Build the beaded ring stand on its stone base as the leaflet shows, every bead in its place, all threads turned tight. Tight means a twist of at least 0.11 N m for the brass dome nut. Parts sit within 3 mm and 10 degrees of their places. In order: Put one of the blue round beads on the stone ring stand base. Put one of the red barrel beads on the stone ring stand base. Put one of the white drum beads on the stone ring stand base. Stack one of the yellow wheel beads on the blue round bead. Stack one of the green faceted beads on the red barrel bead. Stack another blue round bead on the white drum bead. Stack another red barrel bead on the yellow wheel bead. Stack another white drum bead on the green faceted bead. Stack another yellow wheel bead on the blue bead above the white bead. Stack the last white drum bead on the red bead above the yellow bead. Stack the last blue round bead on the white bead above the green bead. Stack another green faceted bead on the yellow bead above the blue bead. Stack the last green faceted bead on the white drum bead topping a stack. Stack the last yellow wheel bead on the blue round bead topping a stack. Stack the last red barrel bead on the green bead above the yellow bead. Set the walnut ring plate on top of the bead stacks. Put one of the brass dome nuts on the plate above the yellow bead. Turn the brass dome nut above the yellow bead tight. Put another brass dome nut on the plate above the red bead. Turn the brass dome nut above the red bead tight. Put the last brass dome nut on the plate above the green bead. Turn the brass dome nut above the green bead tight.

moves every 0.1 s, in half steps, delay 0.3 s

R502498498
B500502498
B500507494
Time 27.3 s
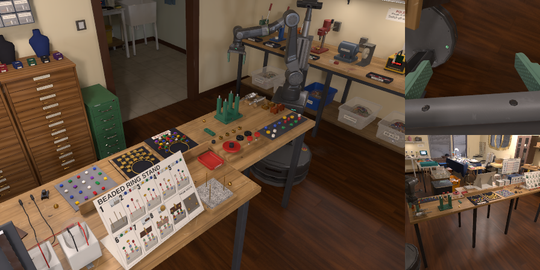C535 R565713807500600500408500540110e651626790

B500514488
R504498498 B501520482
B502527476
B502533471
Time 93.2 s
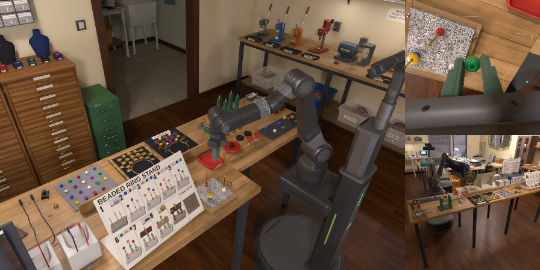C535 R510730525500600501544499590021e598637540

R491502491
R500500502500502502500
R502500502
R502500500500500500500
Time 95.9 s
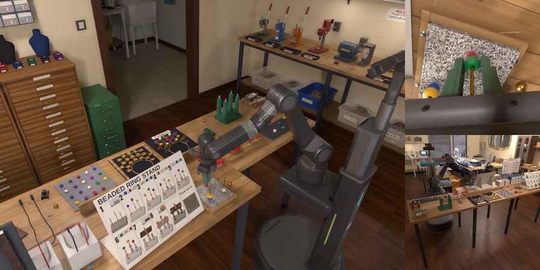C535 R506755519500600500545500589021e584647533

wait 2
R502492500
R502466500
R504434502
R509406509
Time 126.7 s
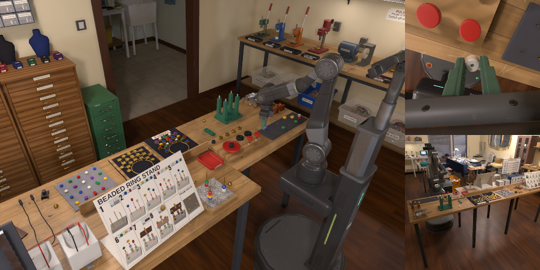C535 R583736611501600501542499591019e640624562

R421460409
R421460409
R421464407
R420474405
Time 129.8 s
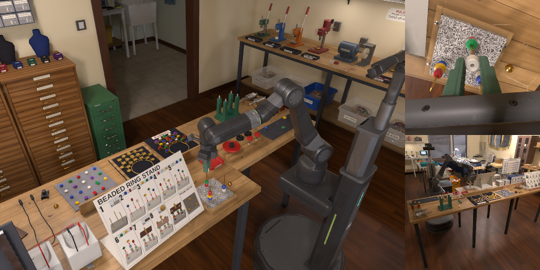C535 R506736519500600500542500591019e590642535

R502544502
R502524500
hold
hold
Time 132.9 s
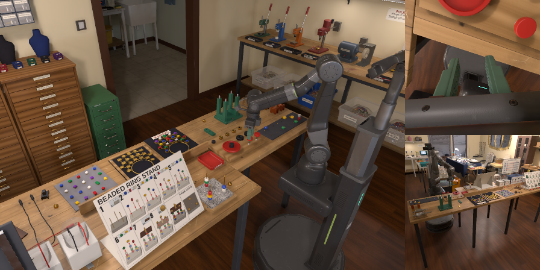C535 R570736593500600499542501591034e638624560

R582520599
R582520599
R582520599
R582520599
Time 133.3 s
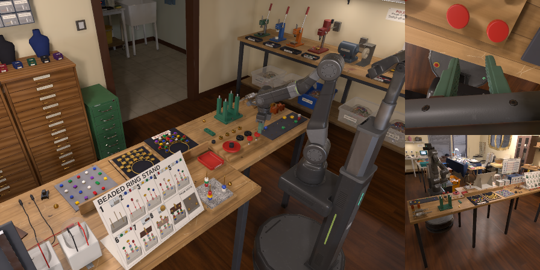C535 R590741618500600499542501591034e638624563

R582520599
R582520599
R582520599
R582520599
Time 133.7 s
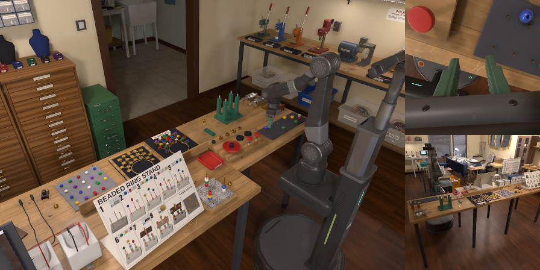C535 R606745637500600499542501591034e635625573

R582520599
R582520599
R584522599
R584522599
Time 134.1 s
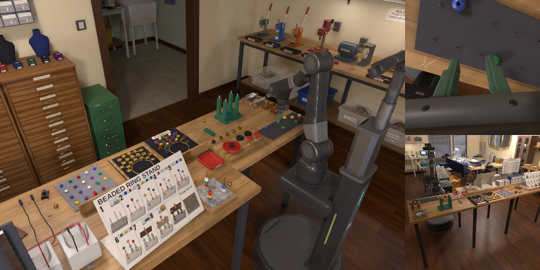C535 R624749658500600499542501591034e634629590

R582520599
R578518595
R568516580
R552514560
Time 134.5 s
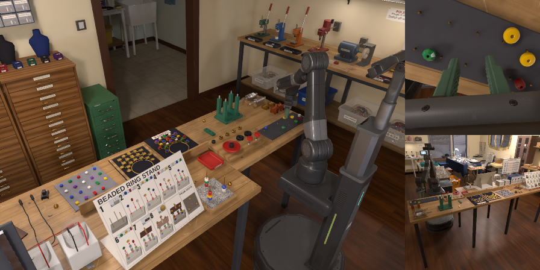C535 R643754680500600499542501591034e638636609

R529508533
hold
hold
hold
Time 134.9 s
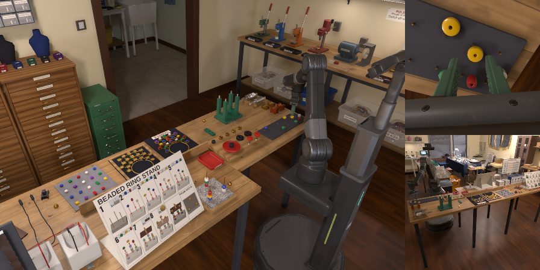C535 R654757694500600500542500591034e643643620

hold
hold
R498498498
R498496496
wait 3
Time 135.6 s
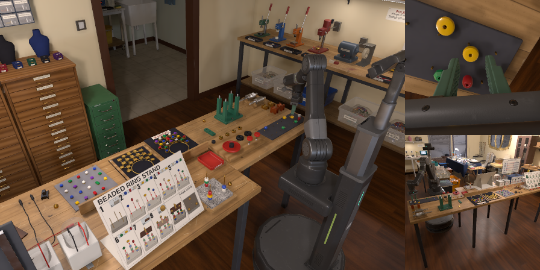C535 R654757694500600500542500591034e642643620

R498518496
R499534494
R500540496
R500534498500500500487
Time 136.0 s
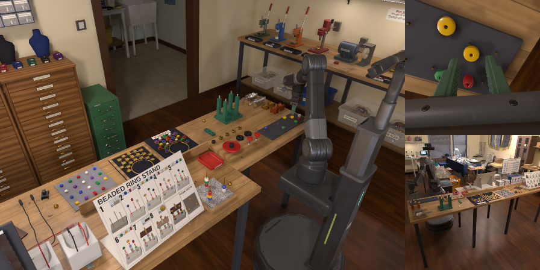C535 R654758693500600500542500591034e642643620

R500518498
hold
hold
R500494498
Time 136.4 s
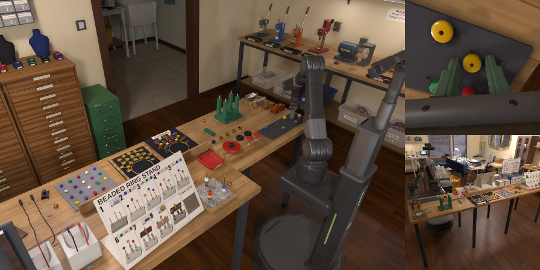C535 R654765693500600500542500591024e642646624

R498466496500500500496
R491440487
R469440452
R442456417
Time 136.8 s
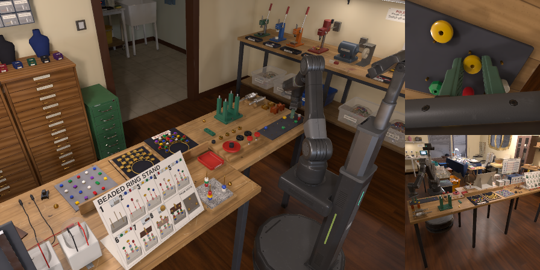C535 R654760693500600500542500591025e642645622

R430468400
R427478396
R427482396500500502500
R427482394
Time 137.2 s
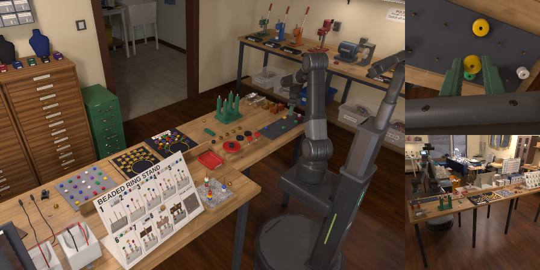C535 R643752678501600500542499591025e638635606

R427480394
R425480395
R425482395
R427482396
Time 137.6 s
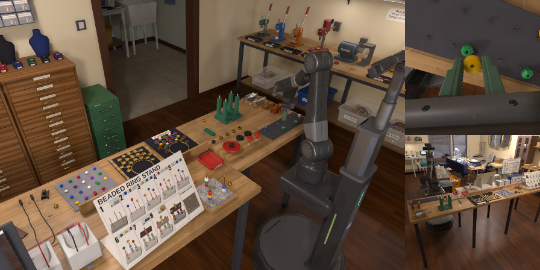C535 R625748652500600501542499591025e636628586

R427482396
R425482395
R425482395
R427482396
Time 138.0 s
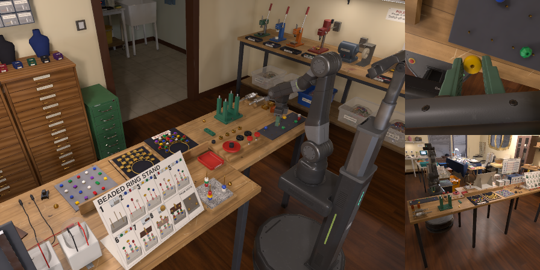C535 R610744632500600501542499591025e639624568

R425482395
R425480395
R425480395
R424482397
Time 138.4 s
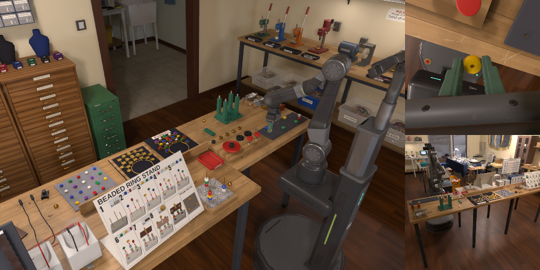C535 R594740608500600501542499591025e646623558

R422482397
R423482395
R425482395
R425482395
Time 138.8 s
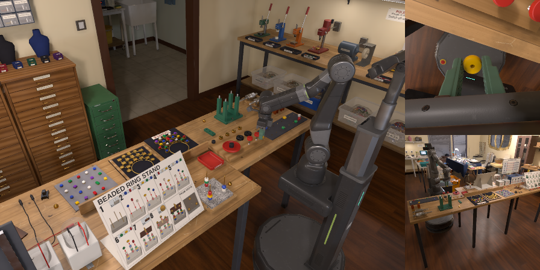C535 R577736585500600501542499591025e647623558

R423482395
R423482395
R423484395
R423486395
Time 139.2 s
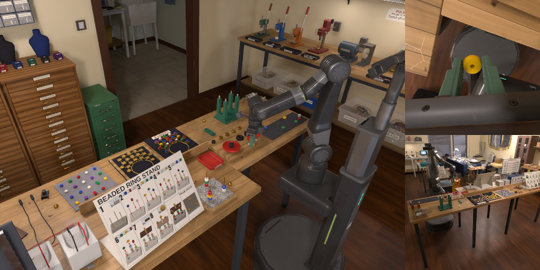C535 R561732562500600501542499591025e639624557

R423492395
R423498395
R422506397
R424512399
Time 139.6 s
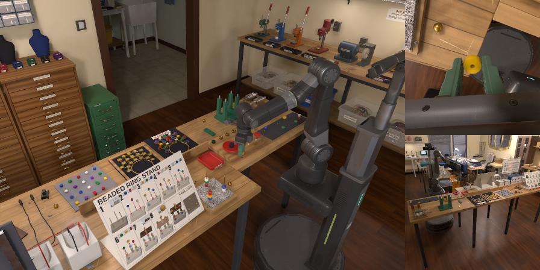C535 R544729539500600501542499591025e624626550

R437512415
R452508437
R473504467
R491502489
